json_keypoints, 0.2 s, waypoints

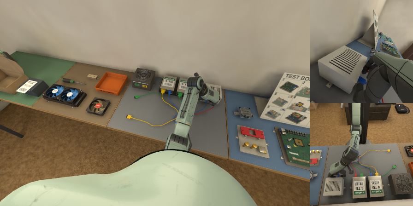R 736 -96 38, 25 1 -97, 19 -98 4, 19, tips 22 29 129, 23 83 130, 8 53 89, -13 48 80. Base. Head 23 54. Camera 98 28 743, 55 23 -81, 39 -92 0
{"arm": {"points": [706.3, -96.5, 154.6, 732.6, -76.6, 37.6, 740.0, -115.2, 39.3], "thumb": [22.3, 29.3, 128.9], "index": [22.7, 83.1, 130.1], "middle": [7.9, 52.5, 89.4], "ring": [-13.3, 48.2, 79.5]}, "base": [0.0, 0.0, 0.000], "head": [0.397, 0.936]}

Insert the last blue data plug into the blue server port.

{"arm": {"points": [697.7, -100.2, 168.6, 723.6, -80.2, 51.5, 731.2, -119.1, 53.2], "thumb": [22.5, 28.9, 128.3], "index": [22.7, 83.0, 130.2], "middle": [8.0, 52.6, 89.5], "ring": [-13.3, 48.0, 79.8]}, "base": [-0.1, 0.0, 0.000]}
